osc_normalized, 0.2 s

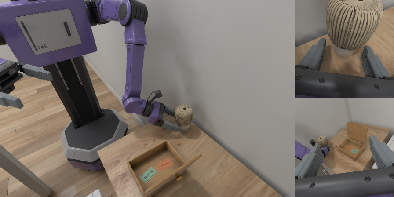R 498 -108 344, 69 68 -26, 69 -72 -6, 94. L 599 298 39, 59 66 -47, 75 -66 0, 72. Camera 928 -30 550, -67 39 -63, 55 83 -6

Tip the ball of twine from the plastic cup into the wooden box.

[0.000, 0.000, 0.000, 0.000, 0.000, 0.000, -1.00, 0.057, 0.067, -0.038, 0.003, 0.000, -0.004, -0.53]
